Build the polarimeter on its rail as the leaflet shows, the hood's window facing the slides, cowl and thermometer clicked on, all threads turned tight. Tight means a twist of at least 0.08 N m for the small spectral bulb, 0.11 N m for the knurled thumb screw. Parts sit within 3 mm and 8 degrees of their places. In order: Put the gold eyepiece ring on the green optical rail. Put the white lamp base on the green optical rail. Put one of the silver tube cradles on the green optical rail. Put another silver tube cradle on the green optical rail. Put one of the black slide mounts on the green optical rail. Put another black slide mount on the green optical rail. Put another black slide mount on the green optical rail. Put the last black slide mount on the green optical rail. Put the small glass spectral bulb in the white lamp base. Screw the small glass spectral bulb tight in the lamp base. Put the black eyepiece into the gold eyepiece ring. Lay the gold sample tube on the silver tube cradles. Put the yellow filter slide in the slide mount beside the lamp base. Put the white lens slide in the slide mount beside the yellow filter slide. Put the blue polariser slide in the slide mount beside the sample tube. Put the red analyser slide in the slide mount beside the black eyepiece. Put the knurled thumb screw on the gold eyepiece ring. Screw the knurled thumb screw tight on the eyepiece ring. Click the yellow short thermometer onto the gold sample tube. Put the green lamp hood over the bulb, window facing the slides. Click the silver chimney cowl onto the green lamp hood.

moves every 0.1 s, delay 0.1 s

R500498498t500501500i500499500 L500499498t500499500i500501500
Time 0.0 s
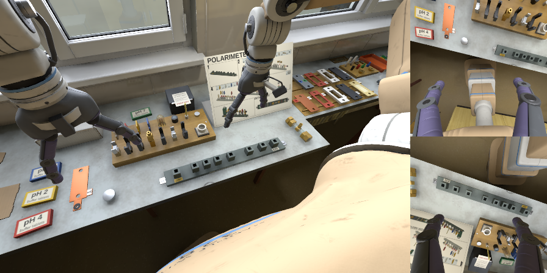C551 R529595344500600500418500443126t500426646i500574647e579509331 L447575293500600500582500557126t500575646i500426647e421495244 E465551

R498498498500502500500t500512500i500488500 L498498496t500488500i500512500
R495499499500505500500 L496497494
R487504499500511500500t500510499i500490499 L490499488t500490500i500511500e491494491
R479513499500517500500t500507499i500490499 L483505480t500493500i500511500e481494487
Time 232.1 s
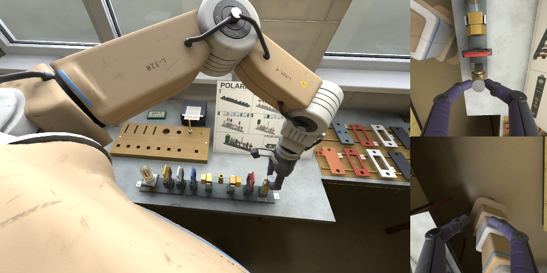C550 R603612223499600499461499408035t500474646i500525647e622522178 L550630310500600499531501595018t500517646i500483646e504530319 E541550

L498501499500557500500e502502498
L498501499500558500500e501503500
L498501499499557499500e501504499
L498501499499557499500e501503499
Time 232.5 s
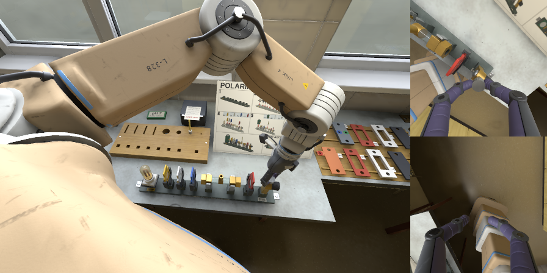C550 R603612223499600499461499408035t500474646i500525647e622522178 L550630311500600499595501532018t500517645i500483646e504530319 E541550

L498501499500558500500e502501498
L498501499500558500500e503503497
L497501499500557500500e501505500
L497501500500557499500
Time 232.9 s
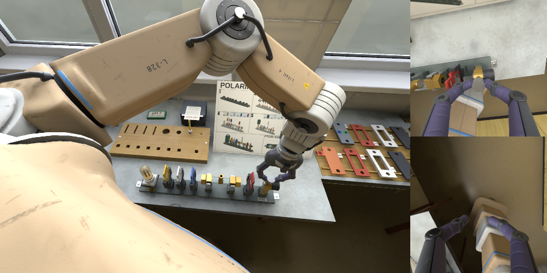C550 R603612223499600499461499408035t500474646i500525647e622522178 L550631310499600500587500451018t500517645i500483646e504530319 E541550

L497501500500556499500e501502499
L497501499499558500500e502504498
L497501499499557500500e501503499
L498501500500557500500e502499497
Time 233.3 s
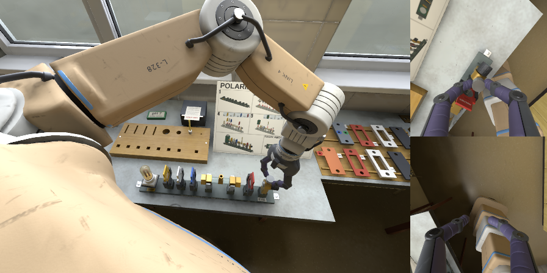C550 R603612223499600499461499408035t500474646i500525647e622522178 L550631310500600499523500403018t500517645i500483646e504530319 E541550

L497501500500553499500
L497501500500534500500
L497501500500514500500
hold
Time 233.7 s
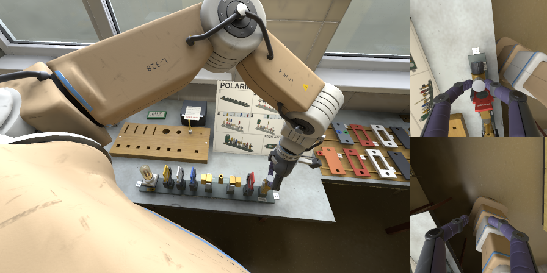C550 R603612223499600499461499408035t500474646i500525647e622522179 L550631310500600500473500404018t500517645i500483646e505528318 E541550

hold
L497499501t500481492i500528487
L497497500t500493498i500510497
L498497500t500501500i500499500
L498498500500496500500t500503500i500497500
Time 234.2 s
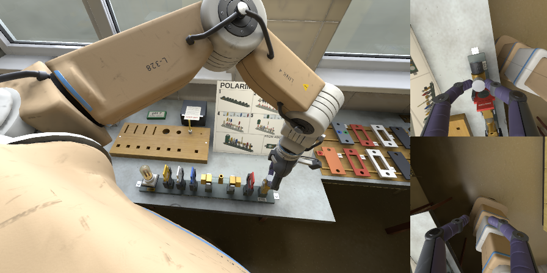C550 R603612223499600499461499408035t500474646i500525647e622522178 L550630310500600500472500404021t500519646i500482647e504527318 E541550

L498498500500477500500t500504499i500496499
L498499500500457500500t500505500i500495500
L498499499500445500500t500504500
L498499499500444501500
